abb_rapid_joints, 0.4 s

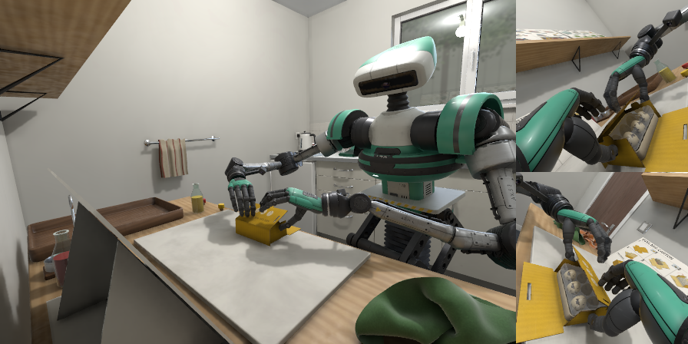R joints 56 48 -45 84 118 -58 -64, 571 -134 915, 13 47 -87, 24 84 49, 49, tips 15 15 124, 21 80 126, 4 79 125, -12 80 122, -28 82 109. L joints 30 29 -41 115 18 -22 19, 541 -40 929, 56 -52 -64, -48 43 -76, 59, tips 15 -10 125, 21 -85 126, 4 -84 126, -12 -85 122, -28 -87 109. Torso joints 218. Base. Camera 877 510 1162, -46 -87 -16, -88 48 -5
T_ROB_R: MoveAbsJ [56.4,48.1,-44.8,84.4,118.5,-58.3,-64.4], vmax, fine, tool0;
T_ROB_R: g_MoveTo 49.5;
T_ROB_R: Set_thumb [14.6,15.0,123.9];
T_ROB_R: Set_index [21.1,79.6,125.8];
T_ROB_R: Set_middle [3.9,79.4,125.3];
T_ROB_R: Set_ring [-12.3,79.6,121.7];
T_ROB_R: Set_little [-27.7,81.7,109.0];
T_ROB_L: MoveAbsJ [29.7,29.3,-40.9,114.5,17.7,-22.3,19.4], vmax, fine, tool0;
T_ROB_L: g_MoveTo 59.3;
T_ROB_L: Set_thumb [14.9,-10.0,124.8];
T_ROB_L: Set_index [21.0,-84.5,125.6];
T_ROB_L: Set_middle [4.3,-84.2,125.6];
T_ROB_L: Set_ring [-12.2,-85.0,121.6];
T_ROB_L: Set_little [-27.6,-86.6,109.0];
Set_torso [218.5];
Set_base [0.0,0.0,0.0];

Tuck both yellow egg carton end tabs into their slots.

T_ROB_R: MoveAbsJ [56.9,47.7,-45.2,84.0,118.0,-58.7,-64.1], vmax, fine, tool0;
T_ROB_R: g_MoveTo 49.4;
T_ROB_R: Set_thumb [14.9,15.8,124.3];
T_ROB_R: Set_index [21.2,79.6,125.9];
T_ROB_R: Set_middle [4.0,79.2,125.3];
T_ROB_R: Set_ring [-12.3,79.8,121.7];
T_ROB_R: Set_little [-28.0,82.1,109.0];
T_ROB_L: MoveAbsJ [29.2,29.2,-40.5,114.9,17.3,-22.7,19.5], vmax, fine, tool0;
T_ROB_L: g_MoveTo 59.7;
T_ROB_L: Set_thumb [15.1,-10.1,125.0];
T_ROB_L: Set_index [20.9,-84.7,125.6];
T_ROB_L: Set_middle [4.3,-84.4,125.7];
T_ROB_L: Set_ring [-12.2,-84.8,121.6];
T_ROB_L: Set_little [-27.5,-87.6,109.0];
Set_base [-0.1,0.0,0.0];
